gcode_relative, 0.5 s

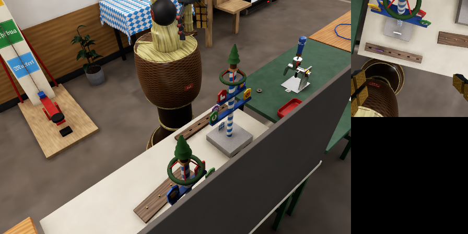R 390 -84 530, 15 -7 -99, 36 -92 12, 132. Base. Camera 1168 -638 1012, -63 34 -69, 56 82 -10

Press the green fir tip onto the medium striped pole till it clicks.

G91 G1 X-5.6 Y-3.8 Z-0.8 A0.2 B0.2 C0.2 S132.0
